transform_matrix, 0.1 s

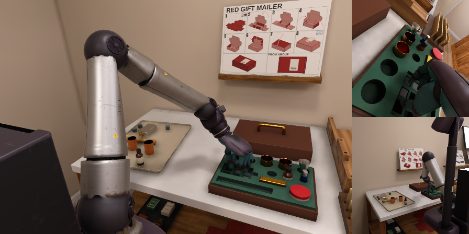R 469 -200 47, 0 1 -100, -2 -100 -1, 20, tips 15 24 125, 15 73 126, 7 44 69, -10 41 61, -22 40 55. Base. Camera -203 -313 521, 82 42 -39, 42 -90 -7
matrix: 1.000 -0.021 -0.002 0.469 -0.021 -1.000 0.007 -0.200 -0.002 -0.007 -1.000 0.047; gripper: 0.020; thumb: 0.015 0.024 0.125; index: 0.015 0.073 0.126; middle: 0.007 0.044 0.069; ring: -0.010 0.041 0.061; little: -0.022 0.040 0.055
base: 0.000 0.000 0.000

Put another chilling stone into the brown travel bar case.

matrix: 1.000 -0.020 -0.001 0.470 -0.020 -1.000 0.006 -0.199 -0.001 -0.006 -1.000 0.054; gripper: 0.017; index: 0.015 0.070 0.126; middle: 0.007 0.044 0.074; ring: -0.010 0.040 0.065; little: -0.021 0.039 0.059
